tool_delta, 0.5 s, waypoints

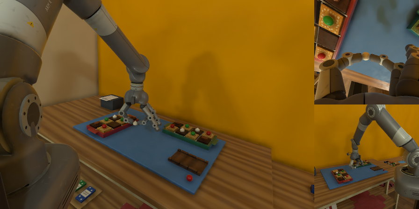R -74 360 755, 2 100 0, 99 -2 -15, 18, tips 0 -24 158, 30 111 167, 0 18 160, -30 111 168. Base. Camera 437, 3 32 95, 100 -9 0

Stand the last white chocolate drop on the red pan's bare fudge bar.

R526389508501501494485t500501500i500500500m500498499r500501499 B500500500
